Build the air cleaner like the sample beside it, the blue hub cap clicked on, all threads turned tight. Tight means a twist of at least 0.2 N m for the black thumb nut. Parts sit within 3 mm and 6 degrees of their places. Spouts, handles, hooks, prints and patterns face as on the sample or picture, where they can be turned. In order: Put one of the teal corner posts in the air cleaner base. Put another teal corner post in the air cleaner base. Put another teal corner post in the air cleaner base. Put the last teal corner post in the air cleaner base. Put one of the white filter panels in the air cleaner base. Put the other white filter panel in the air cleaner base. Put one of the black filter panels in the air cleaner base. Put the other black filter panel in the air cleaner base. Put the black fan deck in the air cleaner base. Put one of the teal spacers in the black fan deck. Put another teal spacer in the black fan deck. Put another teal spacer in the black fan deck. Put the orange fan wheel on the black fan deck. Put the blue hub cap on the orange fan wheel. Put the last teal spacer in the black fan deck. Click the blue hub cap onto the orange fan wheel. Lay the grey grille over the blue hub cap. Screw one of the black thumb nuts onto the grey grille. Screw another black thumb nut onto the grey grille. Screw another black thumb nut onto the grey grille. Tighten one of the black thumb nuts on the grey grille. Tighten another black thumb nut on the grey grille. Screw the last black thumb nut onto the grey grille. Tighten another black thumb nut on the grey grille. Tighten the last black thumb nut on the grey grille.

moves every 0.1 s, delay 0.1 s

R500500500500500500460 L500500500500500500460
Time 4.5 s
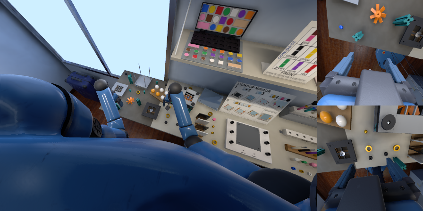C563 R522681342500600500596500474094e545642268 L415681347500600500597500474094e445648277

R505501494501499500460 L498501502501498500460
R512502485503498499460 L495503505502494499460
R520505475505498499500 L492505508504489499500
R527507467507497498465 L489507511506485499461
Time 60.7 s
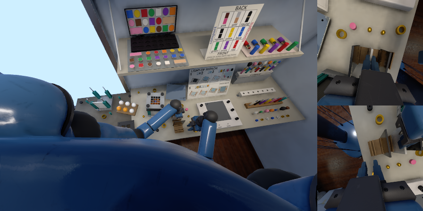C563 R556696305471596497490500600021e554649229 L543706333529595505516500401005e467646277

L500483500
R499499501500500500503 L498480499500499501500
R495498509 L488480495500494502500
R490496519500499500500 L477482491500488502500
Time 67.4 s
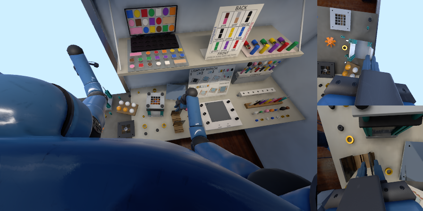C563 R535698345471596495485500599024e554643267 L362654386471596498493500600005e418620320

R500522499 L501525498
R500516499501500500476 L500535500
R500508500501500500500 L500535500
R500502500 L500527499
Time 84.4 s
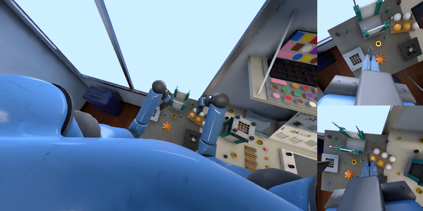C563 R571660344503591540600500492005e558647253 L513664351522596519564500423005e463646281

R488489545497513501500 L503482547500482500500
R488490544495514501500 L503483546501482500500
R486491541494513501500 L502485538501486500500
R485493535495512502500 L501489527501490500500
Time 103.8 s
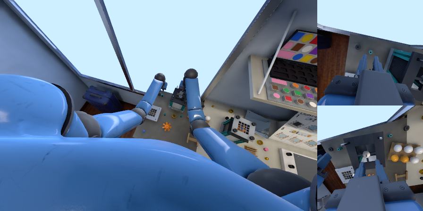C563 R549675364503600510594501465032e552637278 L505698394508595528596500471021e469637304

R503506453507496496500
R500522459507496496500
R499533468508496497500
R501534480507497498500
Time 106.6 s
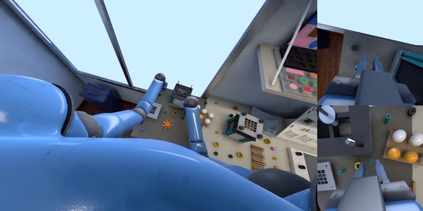C563 R551693342507596528597500474032e554648246 L507699396508595529596500473021e470635306

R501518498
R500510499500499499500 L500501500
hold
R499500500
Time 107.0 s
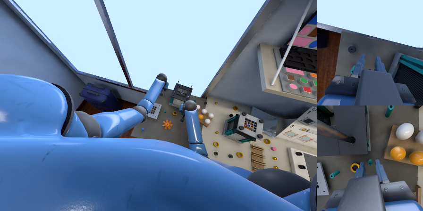C563 R551700341508596528597500475032e554648245 L508700396508595529597500475032e470635307

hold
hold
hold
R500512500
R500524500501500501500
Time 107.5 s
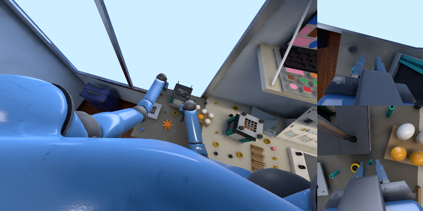C563 R551701341508596528597500475032e554648245 L508700396508595529597500475032e471635307

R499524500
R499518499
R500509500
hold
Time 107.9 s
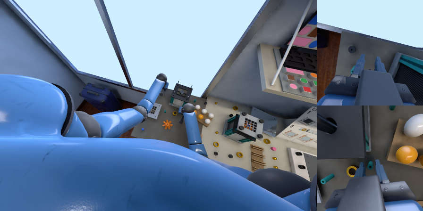C563 R551710341507596528597500475032e554648245 L508700396508595529597500474032e471635307

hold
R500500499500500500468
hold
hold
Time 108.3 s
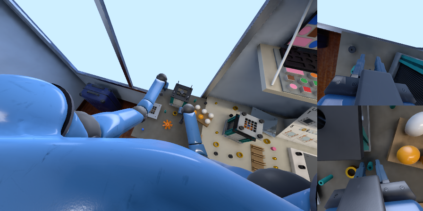C563 R551710341507596529597501475032e554648245 L508700396508595529597500474032e471635307

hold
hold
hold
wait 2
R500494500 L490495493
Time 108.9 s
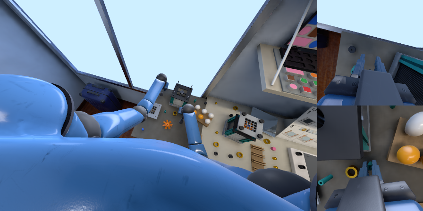C563 R551710341507596529597501475015e554648245 L508700396508595529597500474032e471635307

R500488500 L479490485
R499483500 L469491478
R499479500500501500500 L466494476
R501474502500504500500 L475503482
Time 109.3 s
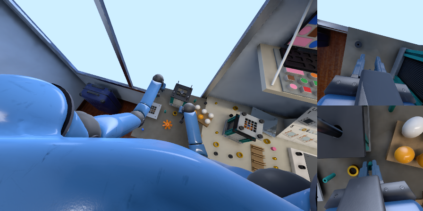C563 R551705341507596529597501475015e554648245 L498697389508595529597500474032e463642296

R504471505500508500500 L486510491
R506475508500509500500 L495509498
R506481509500507500500 L499505500
R504489506500504500500
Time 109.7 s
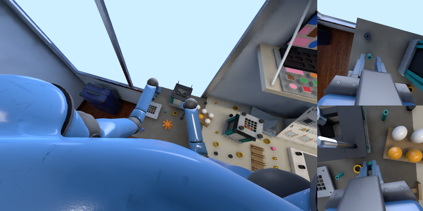C563 R552693343510596528594501465015e554648249 L492700386508595529597500474032e461643293

hold
hold
hold
hold
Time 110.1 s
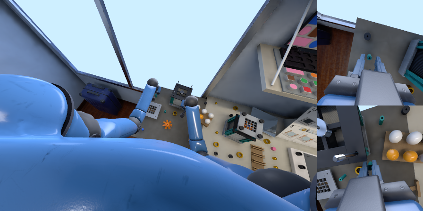C563 R553692345510595528593501462015e554648250 L492700385508595529597500474032e461643293

hold
L501500501
hold
R500500500
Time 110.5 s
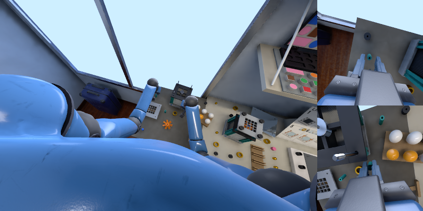C563 R553692344510596528593501463015e553648249 L492700386508595529597500474032e461643293

hold
hold
L500513500
R500500500 L500524500
L499524499
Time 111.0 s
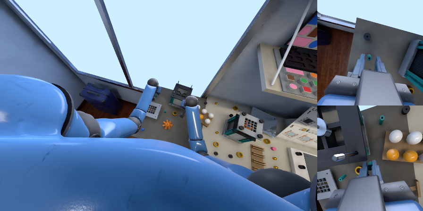C563 R553692345510596528593501463015e554648250 L492704386508596529597500474032e462643294

L499517500
L500509500
L500502500500500500500
hold
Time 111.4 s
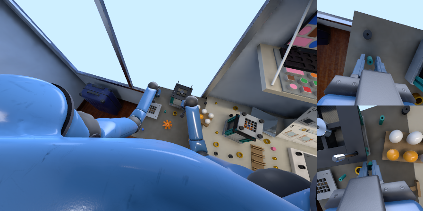C563 R553692345510596528593501463015e554647249 L492710386508596529597500474032e462643294

L500499499500500500468
hold
L500500500
hold
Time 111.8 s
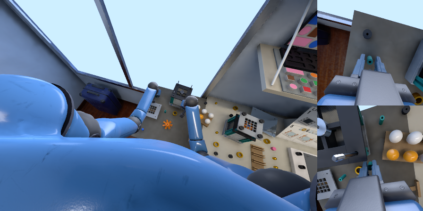C563 R553692345510596528593501463015e554647249 L492710385508596529597500474019e462643294

hold
hold
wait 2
R499487496499499500500 L500494500
R499473494499497500500 L500489500
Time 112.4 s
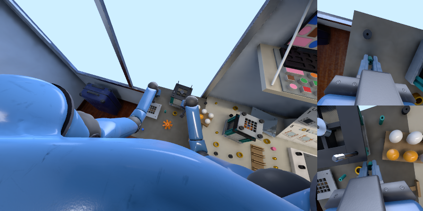C563 R553691344510596527593501463015e554647249 L492710385508596529597500474015e462643294

R497460494499496500500 L500483499
R494450496499495500500 L501478499
R490447505499495500500 L505471498
R488450516499495500500 L510466495499502500500
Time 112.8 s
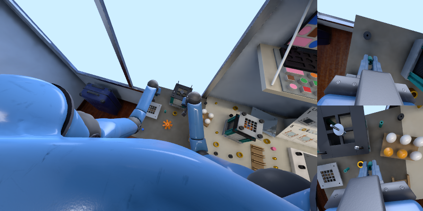C563 R551672343508596527595501469015e553646255 L493701385508595529597500474015e462643293

R487457530500495500500 L516462491499503501500
R488466540501495500500 L522459489500503500500
R493475547502495500500 L525459488500503500500
R497484552503495499500 L526460487500503500500
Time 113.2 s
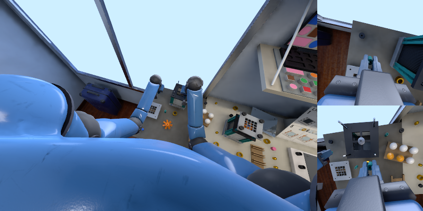C563 R546655356506596528597500476015e550639275 L501684381509596528596500471015e465643293

R503492554503496499500 L528461486500503500500
R510498554503496500500 L529461485499503500500
R518503552502496500500 L529462484499503500500
R525507547502496500500 L530464484500503500500
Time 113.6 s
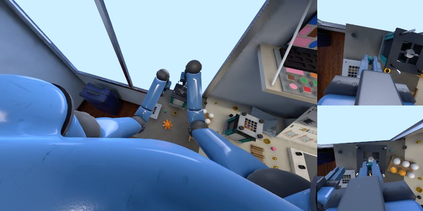C563 R548652380505595531599500483015e551629291 L513667375510596528594500466015e471641295

R535510537501496500500 L531468484500503500500
R541510523500496500500 L529474485500503500500
R532505495500497500500 L522488488
R517500470499497500500 L513500492499501500500
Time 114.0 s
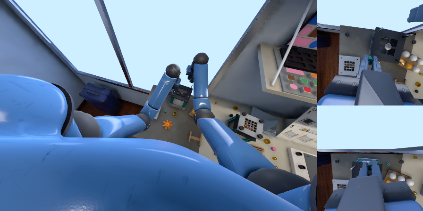C563 R562656393503595531599500489015e558624297 L525654368511596528593501462015e477638297

R504498467 L505503496
R497497477499499500500
R496499488 L499501500
R498501496
